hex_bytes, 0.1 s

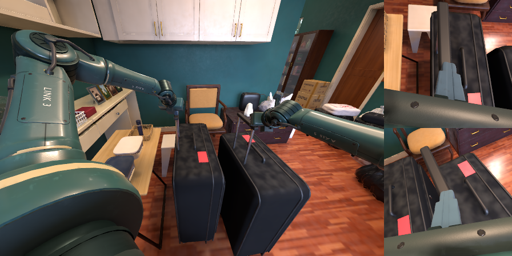R 289 263 508, 10 57 81, 99 1 -13, 0. L -86 269 648, 11 73 67, 99 -1 -15, 0. Camera 1274, 0 49 87, 100 0 0

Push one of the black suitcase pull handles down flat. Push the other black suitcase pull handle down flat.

7228088A88167FE7EDFFF74B7FF8CE800800800FFF
